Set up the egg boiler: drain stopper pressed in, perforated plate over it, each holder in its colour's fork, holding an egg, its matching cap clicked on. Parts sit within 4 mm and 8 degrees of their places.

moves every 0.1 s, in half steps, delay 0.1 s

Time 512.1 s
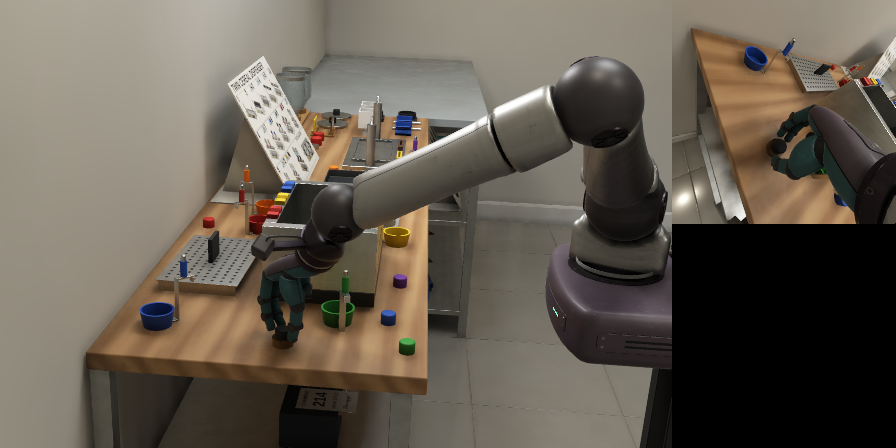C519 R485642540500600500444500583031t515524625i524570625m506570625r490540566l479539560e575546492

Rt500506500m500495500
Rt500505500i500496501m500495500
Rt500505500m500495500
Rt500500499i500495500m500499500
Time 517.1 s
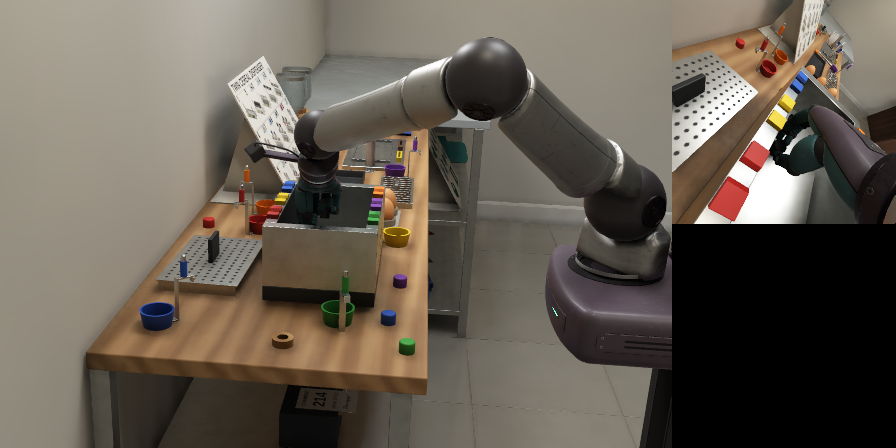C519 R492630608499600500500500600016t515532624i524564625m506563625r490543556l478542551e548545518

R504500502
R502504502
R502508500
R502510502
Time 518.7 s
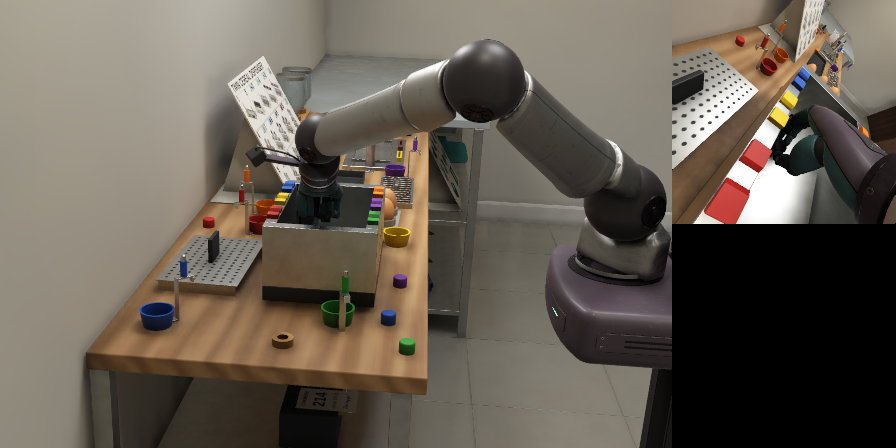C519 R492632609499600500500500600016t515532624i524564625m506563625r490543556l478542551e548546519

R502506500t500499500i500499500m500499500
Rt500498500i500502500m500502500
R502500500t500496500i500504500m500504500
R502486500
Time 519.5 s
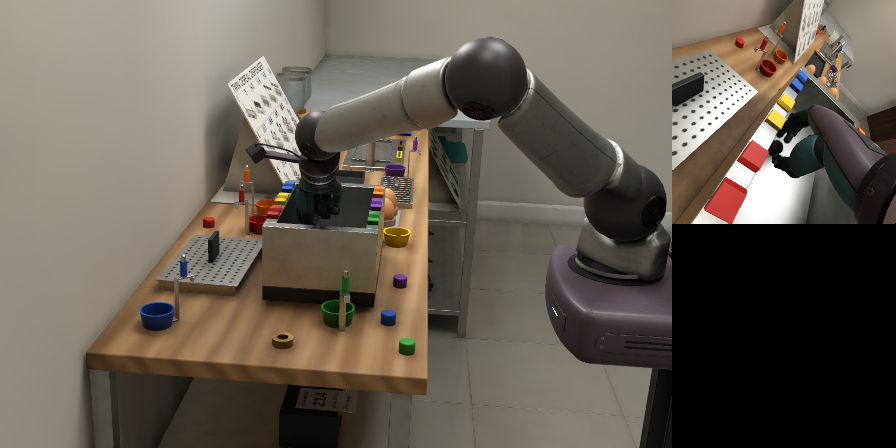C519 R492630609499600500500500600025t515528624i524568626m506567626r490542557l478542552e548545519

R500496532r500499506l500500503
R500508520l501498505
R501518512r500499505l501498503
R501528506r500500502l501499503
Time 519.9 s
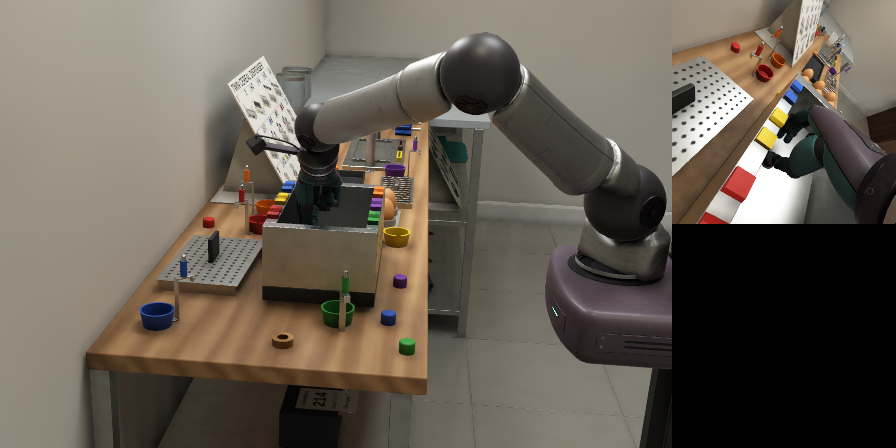C519 R491629614499600500500500600025t515527624i524567626m506567626r490540563l478540557e547544522

R502534504r500500501
R503534504r500500501l500500501
R504538502
R504538502t502500501
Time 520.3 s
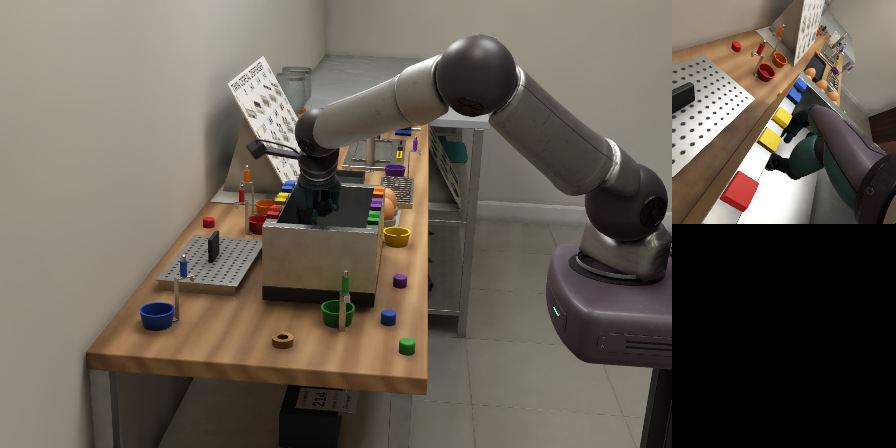C519 R491631615498600499500501600026t513526624i524567626m506567626r490540566l479539560e545545524

Rt502501501
Rt503502501
hold
hold
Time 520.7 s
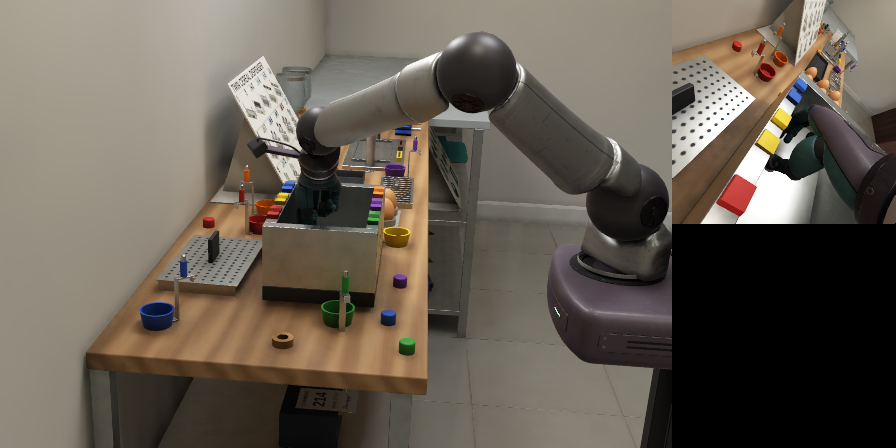C519 R491631615498600498500502600027t513525624i524567626m506567626r490540566l479539560e545544525

R504526498t502504501i500496500m500496500
R504516498
R504504497
R504494498504502497500t502503499i499498499m500498499e500512480
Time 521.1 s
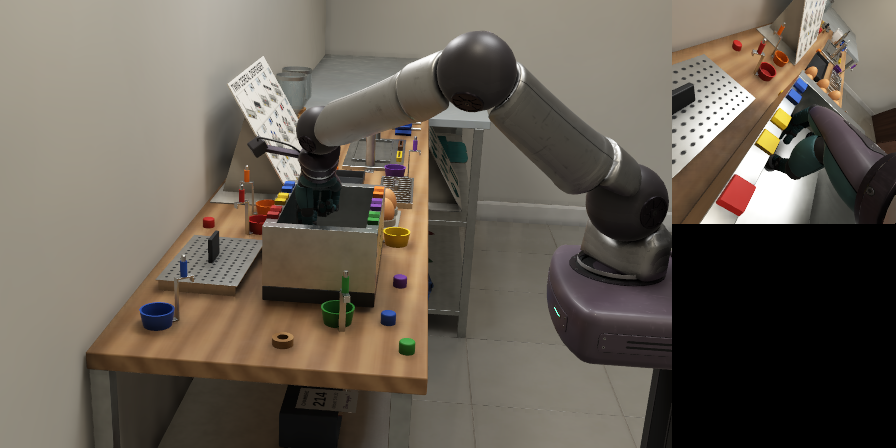C519 R491631615498600498500502600023t514526624i524564626m506564626r490540566l479539560e546544525

R504476498t502511497i499495498m500495498r500500498l500500498
R502452500504500498500t501504500i500501500m500501500r500501500l501500500
R496418500502494500500m500502501r500500501
R490394499500486500500r500500501l500500501
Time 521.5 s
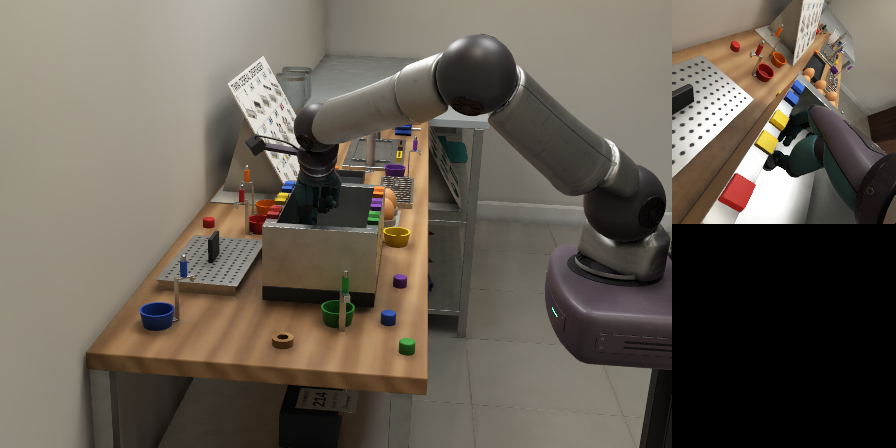C519 R491628614499600499500501600012t516533623i523560624m506561624r490540565l479539559e547544523

R476386499500474500500
R462394499500460500500
R446416500500444500500
R434438498500430500500
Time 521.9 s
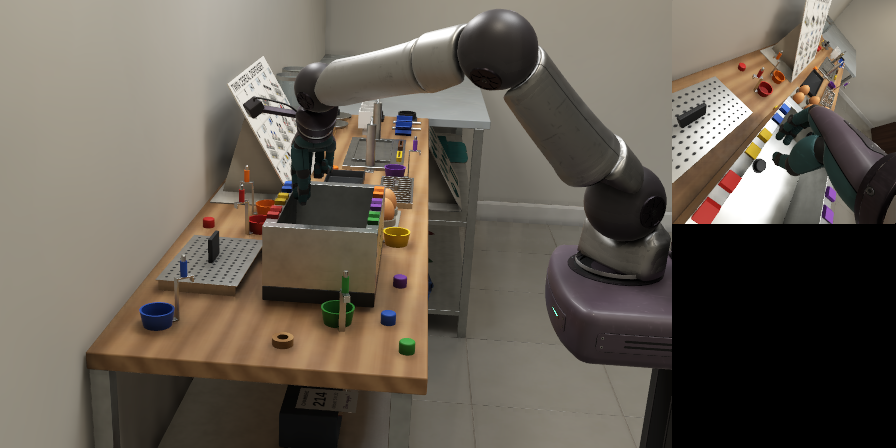C519 R488612614500600499488501599018t515531625i524563625m506564626r490540566l479539560e553536525

R424464497500422500500
R422486497500420500500
R420506496500418502500
R418520496500418502500
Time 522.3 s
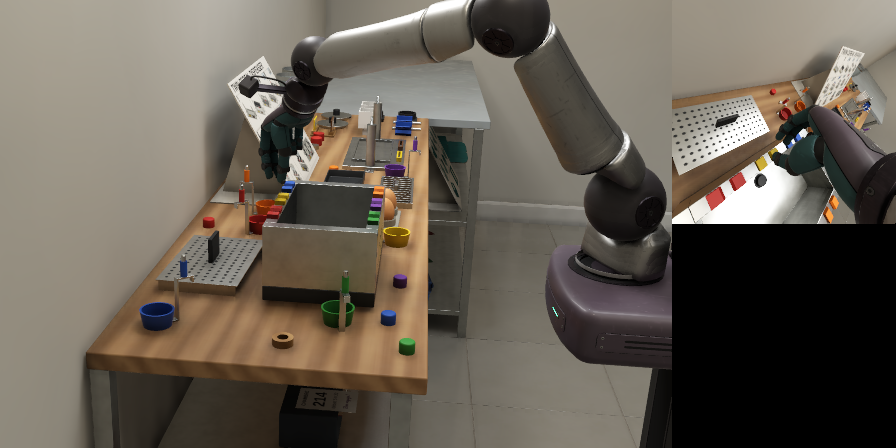C519 R475604613501600499445501584018t515531625i524564625m506564626r490540566l478539560e557527540

R420534496500418502500
R420544496500418502500
R422558495500420504500
R426566495500426504500
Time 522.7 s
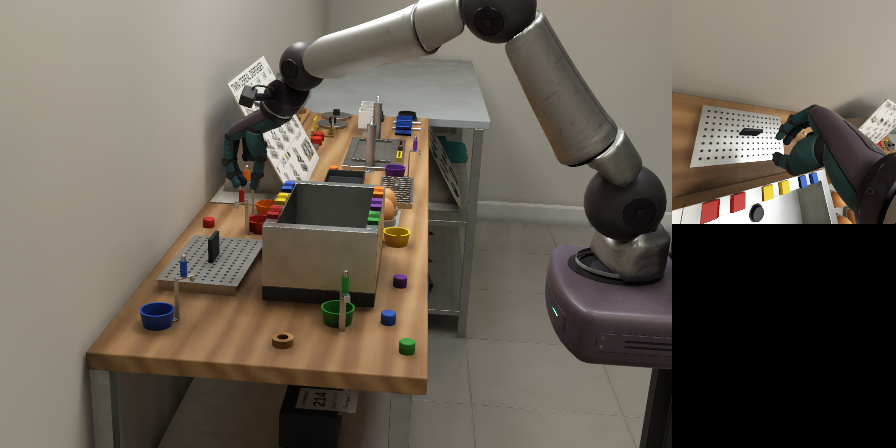C519 R461610612502600500414502551018t515531625i524564625m506564626r490540566l478539560e555527558

R438574497498438504500e462546600
R454572499498450502500
R472562499498468502500
R486546500498482502500
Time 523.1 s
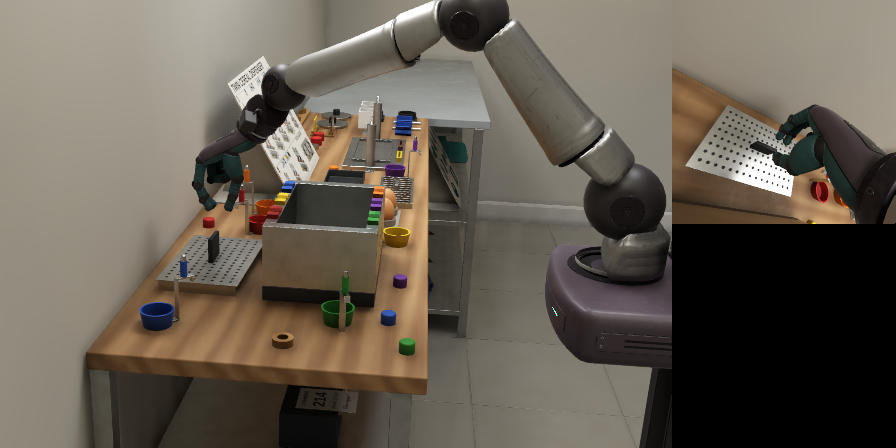C519 R451621612501600500402501518018t515531625i524564625m506564626r490540566l478539560e549534572

R494528499
hold
hold
hold
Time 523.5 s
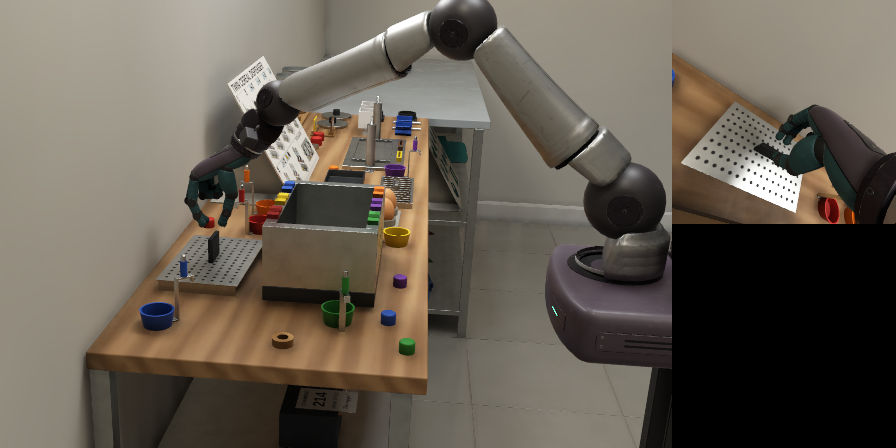C519 R450626612501600499401501513018t515531625i524564625m506564626r490540566l478539560e548536575

hold
R504514500502500500500
R506530501502500502500
R506542501
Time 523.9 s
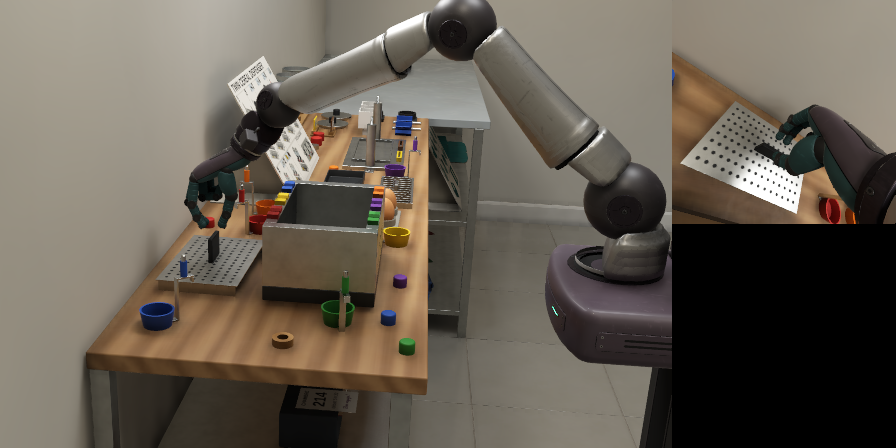C519 R450628612500600500401500513018t515531625i524564625m506564626r490540566l478539560e548536575

R504542502
R502534502
R502522500
R502512498
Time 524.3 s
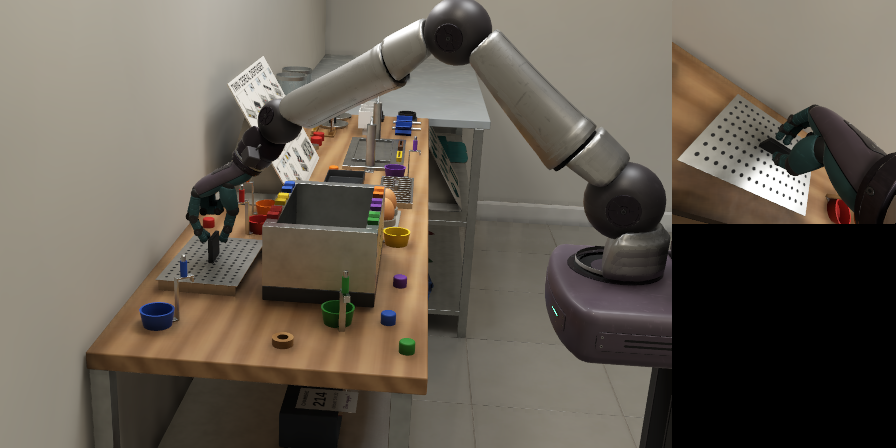C519 R450633612500600500401500513018t515531625i524564625m506564626r490540566l478539560e547538577

R502506498
hold
hold
hold
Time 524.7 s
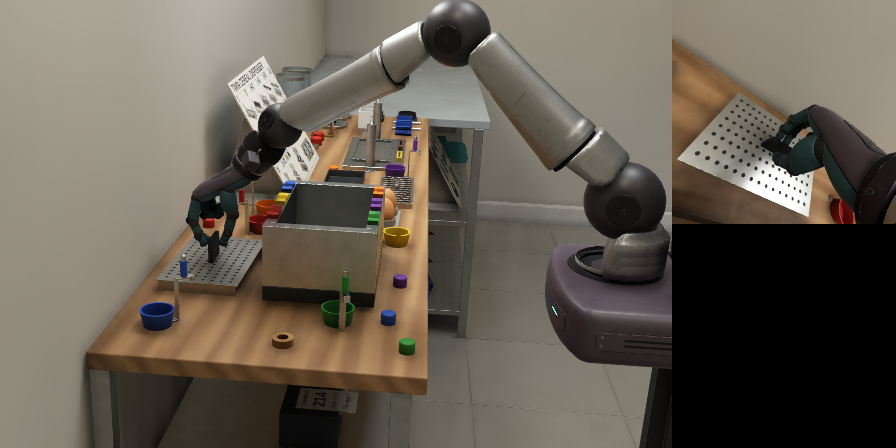C519 R450635612500600500401500513018t515531625i524564625m506564626r490540566l478539560e546538577

Rt500506500i500495500m500494500
hold
Rt500506500i500495500m500494500
Rt500506500i500495500m500494500
Rt500505500i500495500m500499499
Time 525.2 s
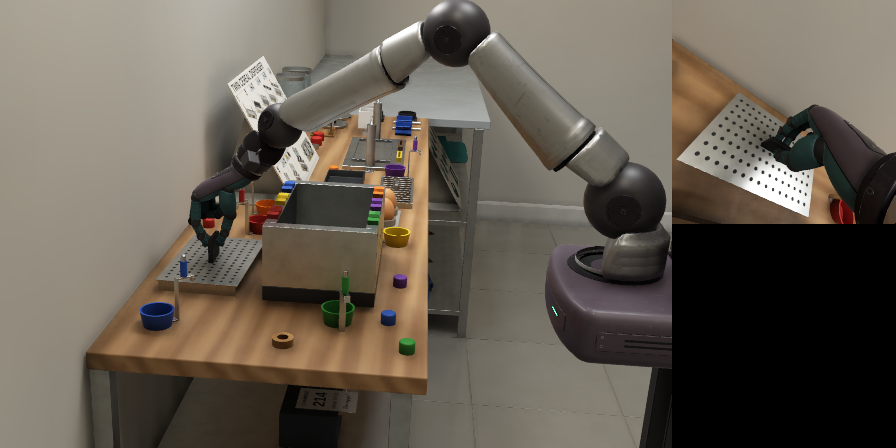C519 R450635612500600500401500513006t515537625i524558626m507558626r490540566l478539560e546538577

Rt500502499i500499499m500497498
Rt500507497i499497498m499495497r500500499l500500499
Rt501512495i498494498m499492497r500500497l501500497
R502496500t501515495i498493498m499491497
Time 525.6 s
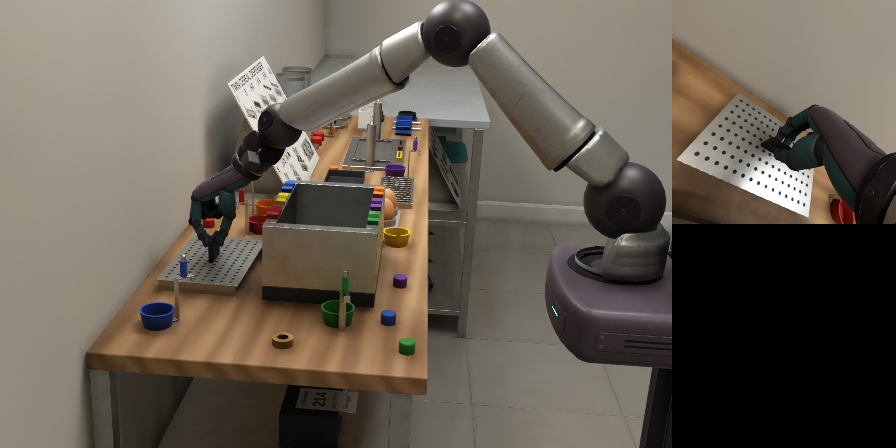C519 R450635612500600500401500513004t515538624i524557625m506557625r490540565l479539559e546538577

R502482500t501515495r500500497l501501497
R502464500r500500497l501501497
R502430500r500500497
R502400498m500493496r500500497l500500498
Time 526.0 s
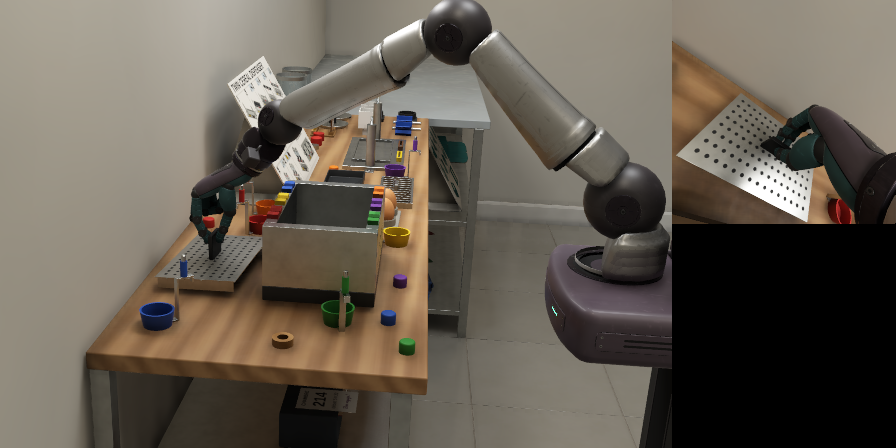C519 R450631612500600500401500513003t515538625i523557625m506556626r491540561l479540555e548537576

R506366499
R516348500r500501497l500500498
R536338498
R563344495500498500500
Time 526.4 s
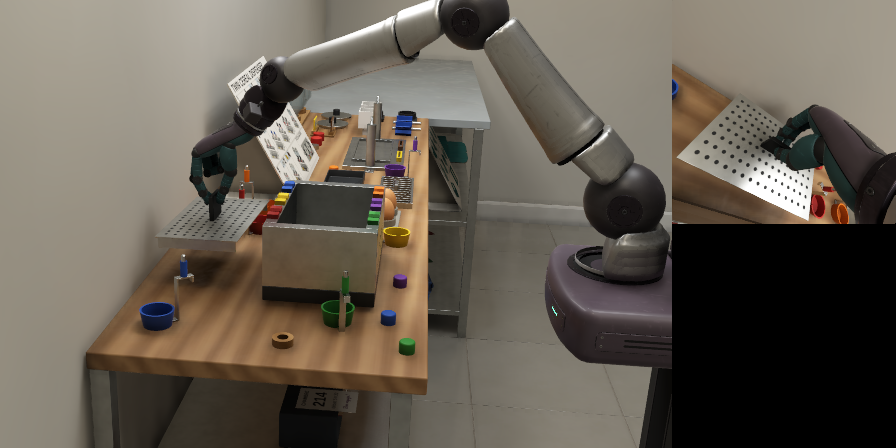C519 R452608612499600500401499513003t515538625i523557625m507556626r491541558l479540553e554529572

R595364493r499501498l500501499
R622388490500498500500e607428464
R644420489500496498500
R656452488r500502499l500501499
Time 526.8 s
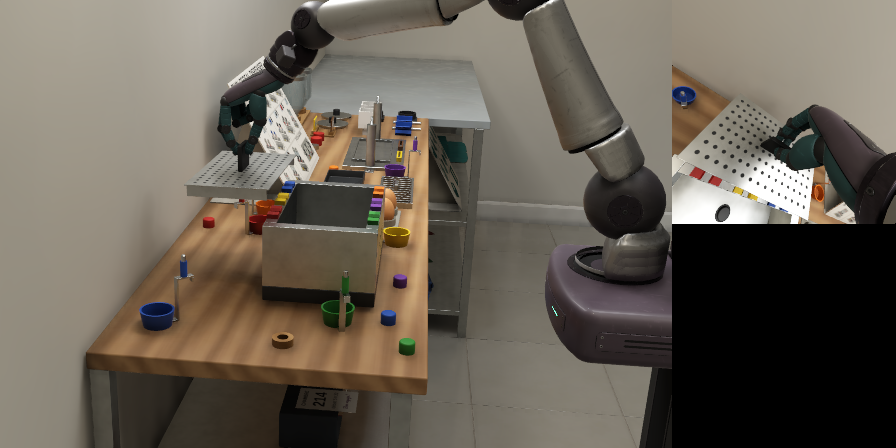C519 R469589611499600500401499512003t515538625i523557625m507556626r490541556l479541552e571517567

R661488487500496498500
R652518488
R626544489
R596556491500498500500
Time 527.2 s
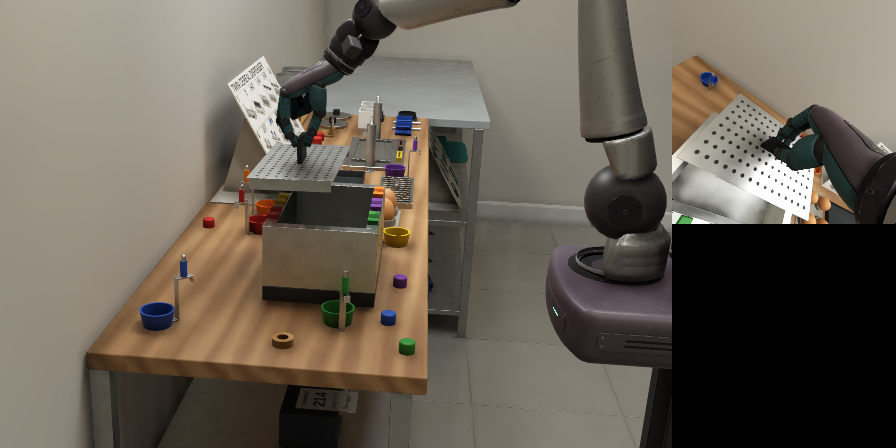C519 R493590609499600501401499511003t515538625i523557625m507556626r490543556l478542551e591510562

R559554495
R530544498
R512526499
hold
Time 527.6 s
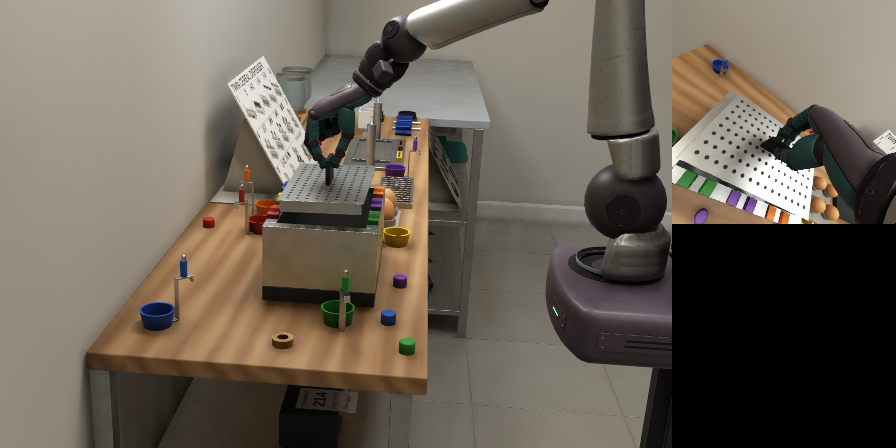C519 R500598608499600501401499510003t515538625i523557625m507556626r490543556l478542551e594509562

hold
hold
hold
R504516500498496502500
R504536500498494502500
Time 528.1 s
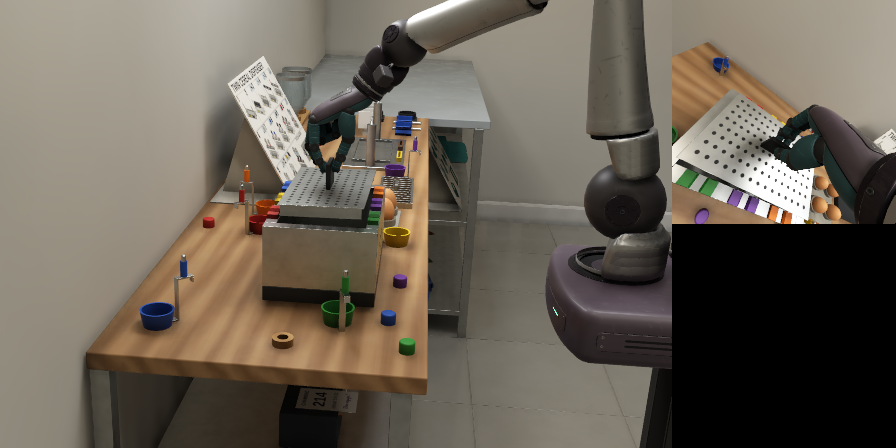C519 R500598608499600501400499510003t515538625i523557625m507556626r490543556l478542551e593509562

R504560500496494502500
R502572500498496502500
R502578500
R502578500
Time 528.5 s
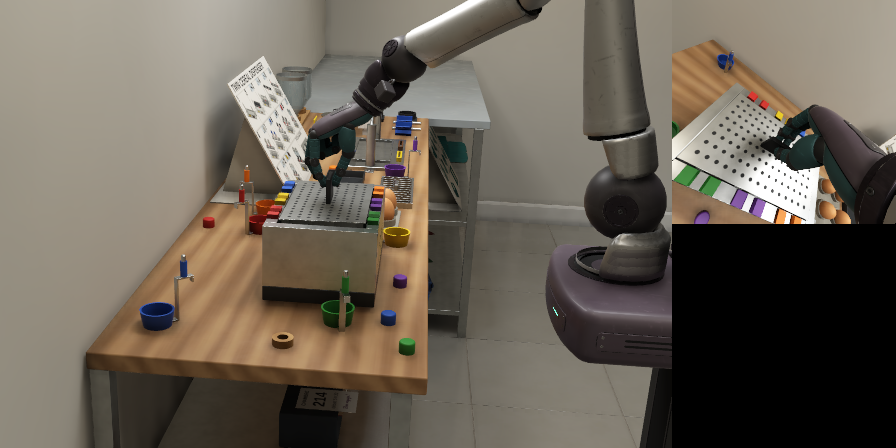C519 R501608608499600499400499507003t515538625i523557625m507556626r490543556l478542551e588511566

R502570500
R502560498
R504544500
R504532498
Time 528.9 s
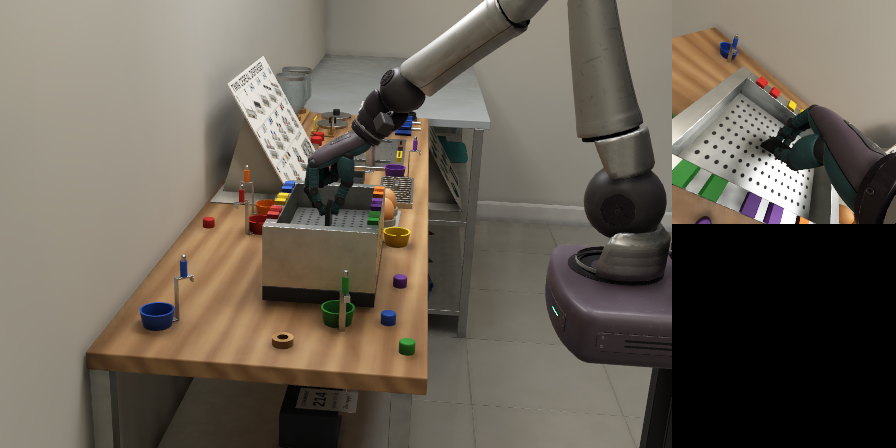C519 R500618608498600499400499507003t515538625i523557625m507556626r490543556l478542551e584512570

R502518500
hold
R502500500
hold
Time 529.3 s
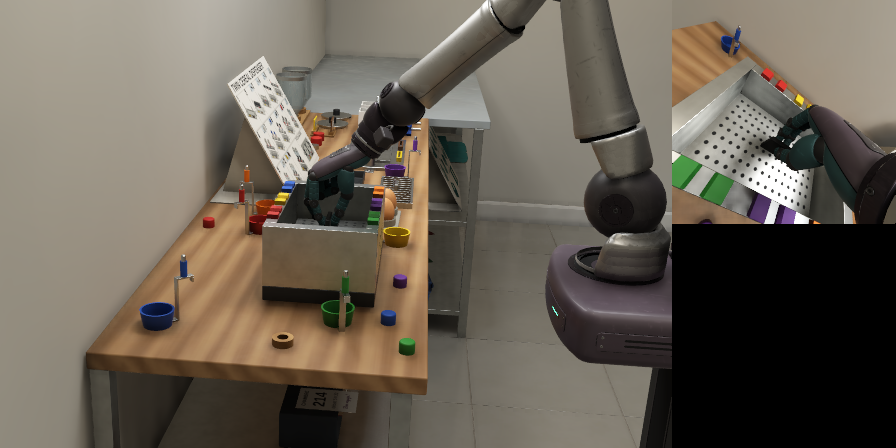C519 R501623608498600499400499507003t515538625i523557625m507556626r490543556l478542551e582513572

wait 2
R502500500t501511496i499495498m499495498
R502502500t500504499i500498499m500498499
Rt500499500i500501500m500501500
R502496500t500497500i500503500m500503500
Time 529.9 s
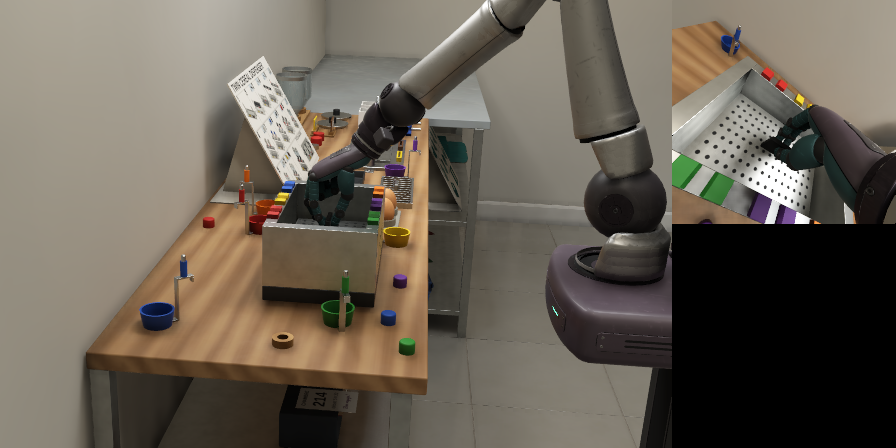C519 R501623608498600499400498507004t515537625i524557625m507557626r490543556l478542551e582513572

R502480500t500495500i500505500m500505500
R503458504t500493500i500507500m500507500r500498504l500499504
R515436526500504500500t500495500i500504500m500504500r500499504l500499503
R528424552500510500500i500501500r500498507l501498506
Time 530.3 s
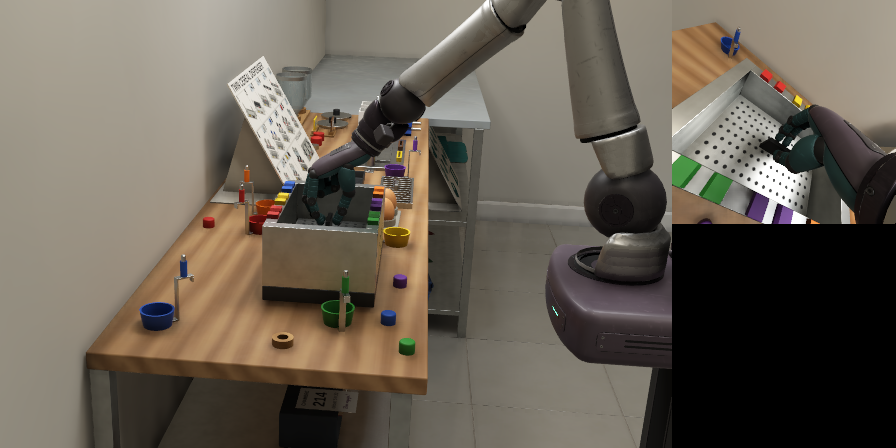C519 R501620609498600499400498507017t515531625i524563625m507563626r490542558l478541553e585512570

R546428586500516498500r500499504l500499503
R559438616500522498500r500500503l500500503
R570456635500526498500r500500502l500500502
R575472644500526498500r500500502l501499502
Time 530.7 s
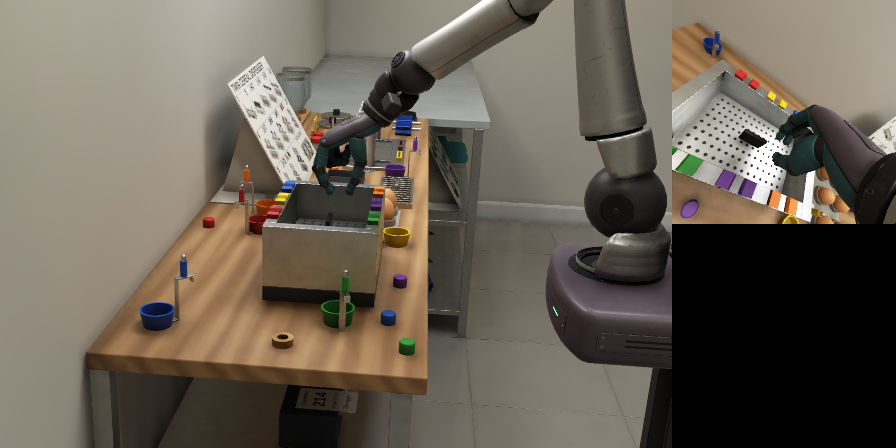C519 R507609623499600499401499516018t515530625i524563625m507564626r490541563l478540557e589511569

R575494644500526498500r500500502l501500501
R570512635500524498500r500500502l501500501
R559530614502522498500r500499501l500500501e468520549
R548542588502518498500
